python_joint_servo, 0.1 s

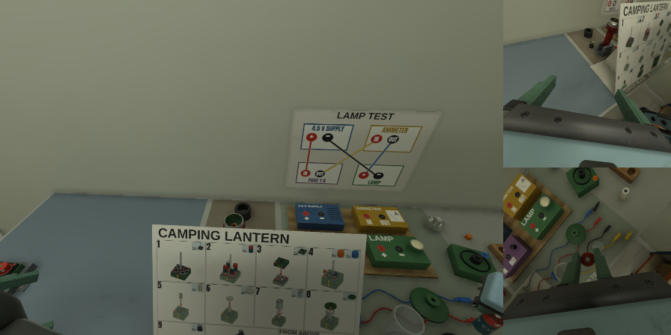R joints 57 59 -46 130 -134 100 76, 434 -322 191, 42 -18 -89, -39 -92 1, 25. L joints -36 15 67 136 -79 73 -55, 201 447 199, 76 -37 -53, -45 -89 -4, 110. Torso joints 490. Base. Camera 134 26 629, 77 25 -58, 31 -95 0
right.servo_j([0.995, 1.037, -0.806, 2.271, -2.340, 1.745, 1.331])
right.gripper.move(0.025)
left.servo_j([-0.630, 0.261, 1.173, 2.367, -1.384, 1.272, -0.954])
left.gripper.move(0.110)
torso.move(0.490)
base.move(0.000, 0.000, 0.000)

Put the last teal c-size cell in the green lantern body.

right.servo_j([0.995, 1.035, -0.807, 2.273, -2.341, 1.747, 1.333])
right.gripper.move(0.015)
left.servo_j([-0.630, 0.261, 1.173, 2.366, -1.383, 1.272, -0.955])
base.move(-0.002, 0.005, 0.000)
